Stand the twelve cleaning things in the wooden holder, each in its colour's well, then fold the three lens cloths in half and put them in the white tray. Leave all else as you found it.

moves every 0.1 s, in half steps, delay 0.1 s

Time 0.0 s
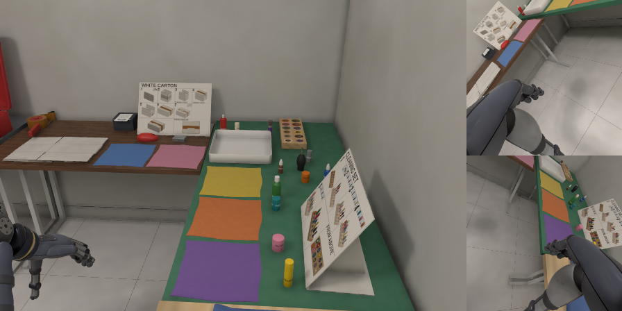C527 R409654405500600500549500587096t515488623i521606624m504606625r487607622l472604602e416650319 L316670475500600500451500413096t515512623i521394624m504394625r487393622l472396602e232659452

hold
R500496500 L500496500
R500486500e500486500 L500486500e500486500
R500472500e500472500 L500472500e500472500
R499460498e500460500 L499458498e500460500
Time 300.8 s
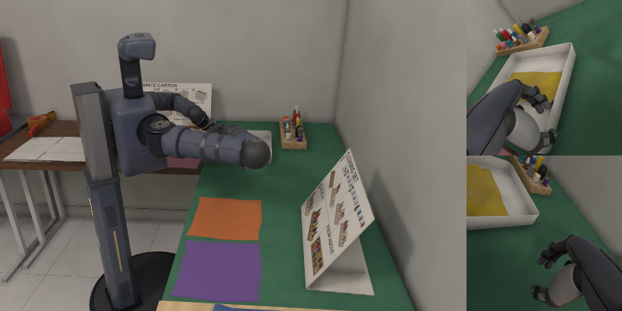C527 R518692605496599510579497561033t515522624i524570625m507571625r490540566l478539559e520631507 L487692645508599493421502439034t515478624i524429625m506429626r490460566l478461559e427655705

R501500497 L501498497 B496500460
B496500449
B496500441
R499500498 L502500499 B495500434
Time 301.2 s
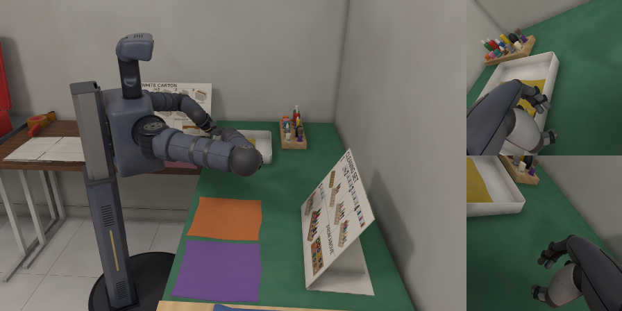C527 R519692591497599511585497552033t515522624i524570625m507571625r490540566l478539559e510630494 L493692634507599492415502448034t515478624i524429625m506429626r490460566l478461559e440655700

R499500498 B494500428
B494500424
B494500421
B494501421
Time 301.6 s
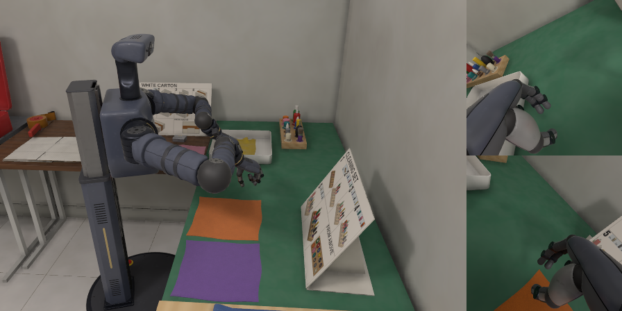C527 R517692565499599511594497533033t515522624i524570625m507571625r490540566l478539559e488631472 L500692612505599491406502467034t515478624i524429625m506429626r490460566l478461559e462655688

R500500500 L500500500 B493500422
B494500426
B494500430
B495500437
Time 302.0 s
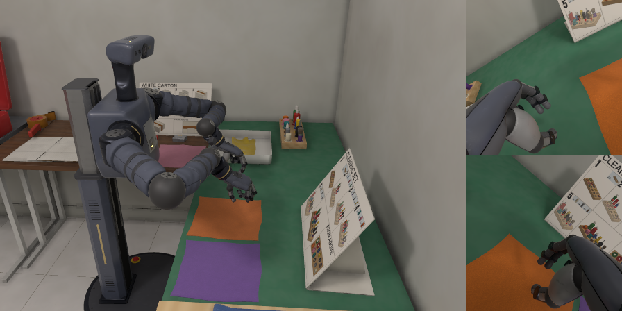C527 R508692538502599511599497510033t515522624i524570625m507571625r490540566l478539559e458631453 L503692587503599490401502490034t515478624i524429625m506429626r490460566l478461559e484655670

B496500445
L499500503 B497500455
R501500502 B497500466
B497500478
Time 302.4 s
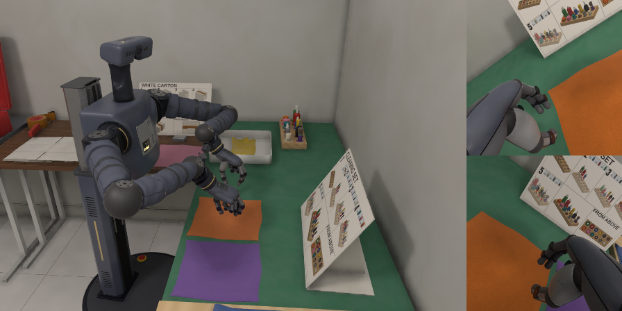C527 R498692519504599511600497493033t515522624i524570625m507571625r490540566l478539559e435631444 L501692569502599490400502506034t515478624i524429625m506429626r490460566l478461559e496655654

R501500504 B499500489
L501500504
hold
R503500501
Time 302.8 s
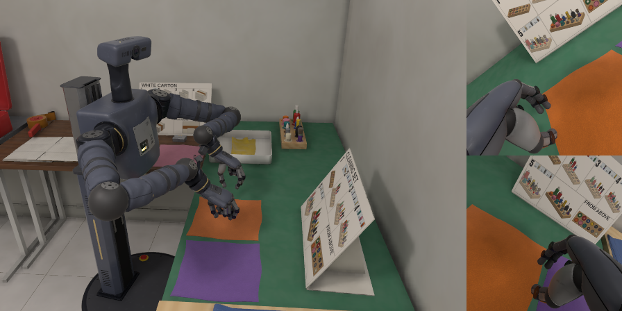C527 R495692515504599511599497489033t515522624i524570625m507571625r490540566l478539559e429631443 L500692565501599490401502511034t515478624i524429625m506429626r490460566l478461559e499655649

hold
L499500498
hold
hold
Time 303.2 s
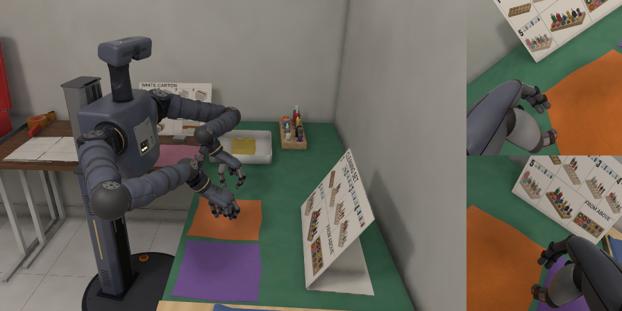C527 R495692515504599510599497489033t515522624i524570625m507571625r490540566l478539559e429631443 L501692565501599490401502511034t515478624i524429625m506429626r490460566l478461559e499655650

hold
R500510500 L500510500
R499522498 L500522500
R499534498 L499532498
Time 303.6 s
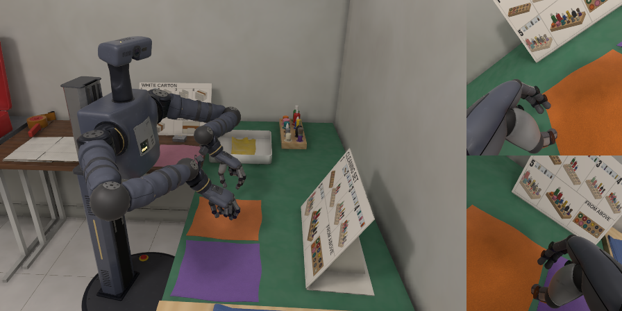C527 R495693515504599510599497489033t515522624i524570625m507571625r490540566l478539559e429631443 L501693565501599490401502511034t515478624i524429625m506429626r490460566l478461559e498655650

R499540498 L499538498499500498500
R500542500 L497542499
R500542500499500498500 L498542501
R499540498 L499540498
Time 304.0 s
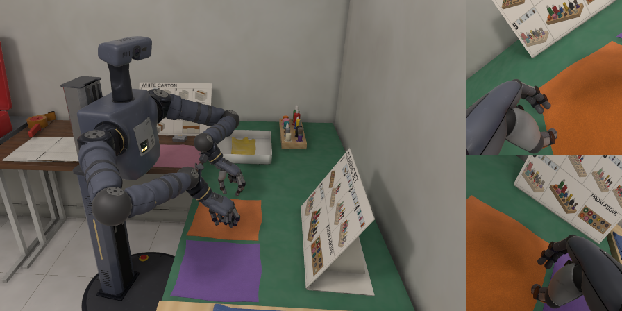C527 R495701515504599510599497489033t515523624i524570625m507571625r490540566l478539559e430635443 L500701565502599489401503511034t515478624i524429625m506429626r490460566l478461559e497660651

R499536498 L499534498499500498500e496510501
R499526498 L499526498
R498518501 L500518500
L498510501
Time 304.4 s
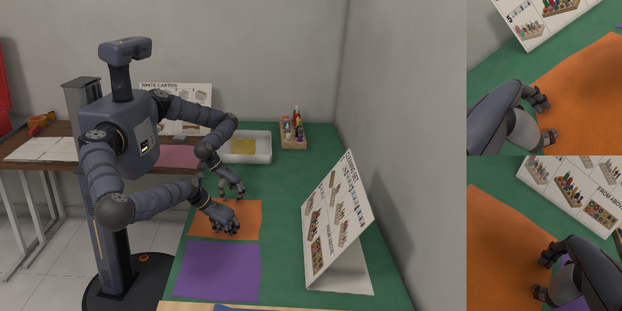C527 R495708515504599510599497489033t515522624i524570625m507571625r490540566l478539559e430639444 L500708564502599489401504511034t515478624i524429625m506429626r490460566l478461559e496662651

R500502500
R502502499500498500500
R500502500 Lt500500501
hold
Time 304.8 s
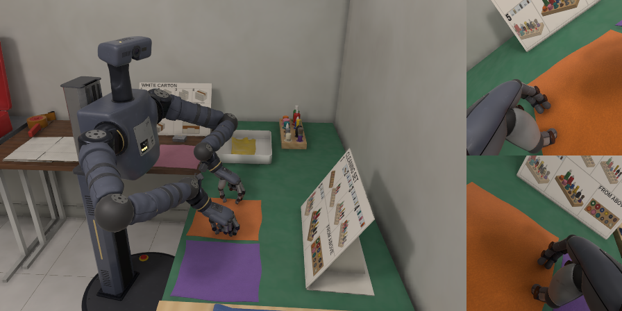C527 R495709515504599510599497490033t515523624i524570625m507571625r490540566l478539559e430640444 L500709565502599489401504511033t515477624i524429625m506429625r490460566l478461559e495663651

Rt500504500i500496500m500496500 Lt500497501i500504500m500505500
Rt500505500i500495500 Lt500495500i500505500
Ri500495500m500495500 Lt500494500i500505500m500506500
Rt500505500i500495500m500495500 Lt500493500i500505500m500506500
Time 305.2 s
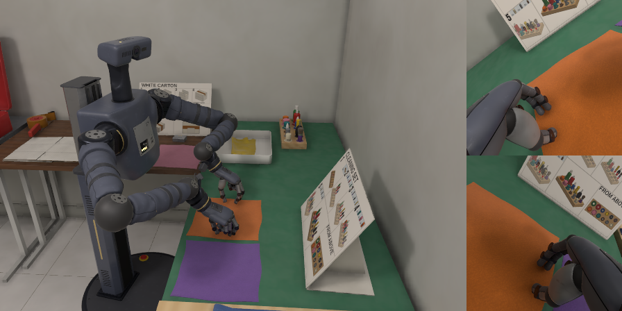C527 R495709515504599510599497490028t515524624i524566625m507568625r490540566l478539559e430640444 L500709565502599489401503511028t515475625i524433625m506433626r490460566l478461559e495663651

Rt500505500i500495500m500495500 Li500505500m500506500
Rt500506500i500495500m500495500 Lt500498499i500505500m500506500
Rt501507499i500495500m500495500 Li500505500m500506500
Rt501503499i500495500m500495500 Li500505500m500506500
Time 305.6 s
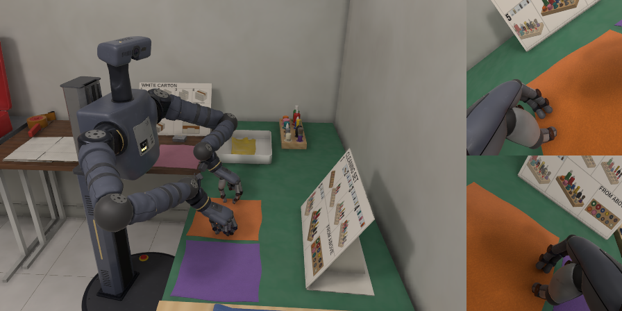C527 R495709515504599510599497490021t514525625i524561625m507562625r490540566l478539559e430640444 L500709565502599489401503511020t515474625i524439625m506440626r490460566l478461559e495663651

Ri500495500m500495500 Li500505500m500506500
Ri500495500m500495500 Li500505500m500506500
Ri500494500m500495500 Li500506500m500507499
Ri500494500m500495500 Li500506500m500501499
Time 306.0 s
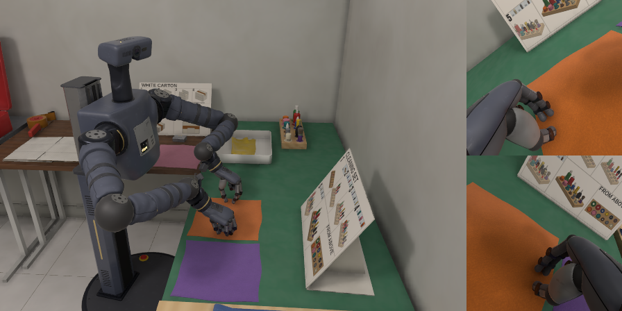C527 R495709515505599510599496490013t515528624i524554626m507557626r490540566l478539559e430640444 L501709565503599489401504511013t515473624i524445626m507445626r490460566l478461559e495663651

Ri499494499m500494500 Li500506499
Rt500505500i499497499m499497499 Lt500498500i500505499m500502499
Rt501513497i498495497m499493496r500500498l501500498 Lt501491498i499503498m499507498r500500499
Rt500503500i500498499m499498499r500500501l501500500 Lt501483496i497506497m499511496r500500497l501500498
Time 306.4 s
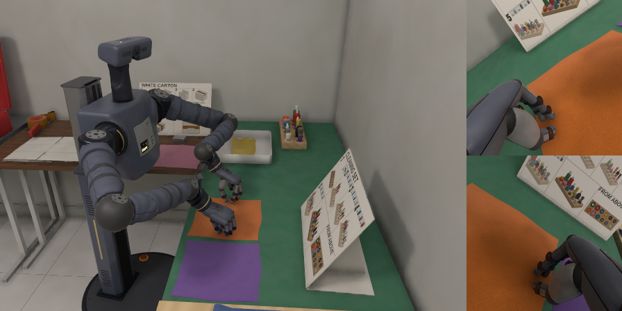C527 R495709515505599510599496490005t515531624i523548625m507554626r490540566l478539559e430640444 L500709565503599489401504511008t515472624i524451625m507446626r490460566l478461559e495663651

Rt500503500r500500501l500500501 Lt502478493i497508496m499512494
Rt499501501m500502501 Lm499509496r500500497l501499497
Rt500503501 Li498508497r500500497
Rt500504501 Lt502487495m499506498r500500497l500500498
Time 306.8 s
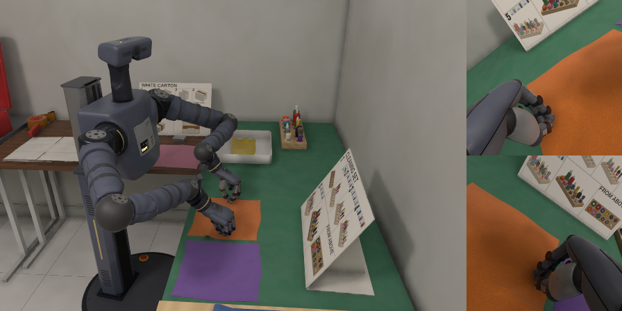C527 R495709515505599510599496490000t515536624i524547624m506552625r490540566l478539560e430640444 L500710565502599489401504511000t516461622i523453624m506455623r490460562l479460556e495663651

Rt500505500 Lt502486495m500506497r500500497l500500498
Rt500507500 Li497509496m500506497r500500497l500500498
Rt500508499 Lt501485495m499507497l500499498
Rt500509499i500499500 Lt501484494m498507497r500499498l500499498
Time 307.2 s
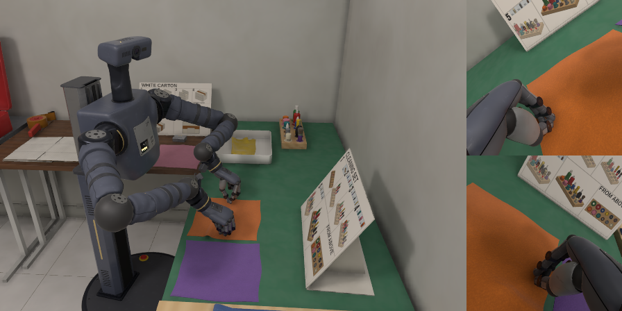C527 R495709515504599510599497490000t515538626i524548624m506553625r490540566l478539560e430640444 L500709565502599489401504511000t516461622i524454624m507456623r491460559l479460554e495663651

Rt500508498i499501501m500499500 Lt501483494l500499498
R500500500t501515495i498496499m500495498r500500498l501500498 Lt502484494r499499498l500499498
Rt502522491i497491496m499491496r500500497 Lm499506496r499499499
Rt503523490i497489495m499490495r500500497l501500497
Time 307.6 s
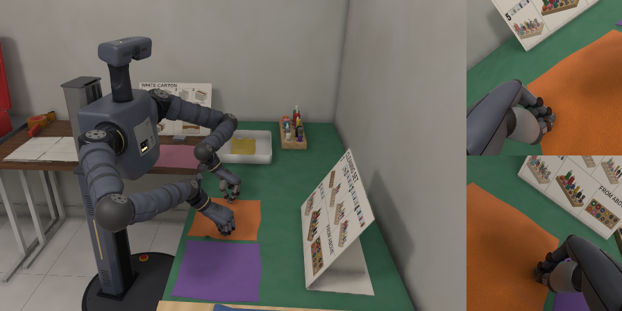C527 R495709515504599510599497490000t515543625i524550626m506551625r490540565l479539559e430640444 L500710565502599489401504511000t516460623i524454624m506457623r490459557l478458551e495663651

Rr500500497 Lr500498499
Rm500492496r500500497l501500497
Rr500500497
Rt501513495i497495498m500495498r500500497l500500498
